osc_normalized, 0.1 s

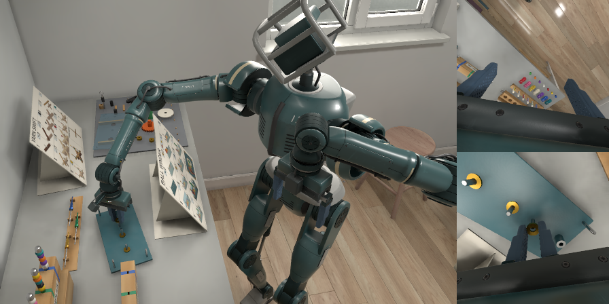R 527 -345 835, 0 0 -100, 51 -86 0, 19. L 358 260 1247, 0 0 -100, -4 100 0, 110. Base. Camera 926 625 1932, -54 -56 -63, -73 68 2

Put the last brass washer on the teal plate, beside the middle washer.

[0.000, 0.001, -0.017, 0.000, 0.000, 0.000, 0.98, 0.000, 0.000, 0.000, 0.000, 0.000, 0.000, -1.00, 0.000, 0.000, 0.000]
